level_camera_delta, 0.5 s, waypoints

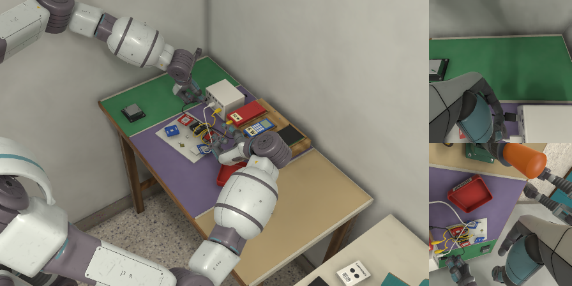R 27 1022 985, -39 6 92, -59 75 -30, 12, tips 21 35 153, 23 81 155, 9 54 93. L -52 1188 1310, 59 81 -4, 70 -53 -47, 0, tips 25 -47 134, 28 -64 136, 9 -56 78. Base. Camera 1234, 1 74 68, 100 -1 0

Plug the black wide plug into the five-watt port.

R500500500500500500501t500500500i500500500m500500500 L502500502500500500501t501487493i502512492m500501500 B500500500
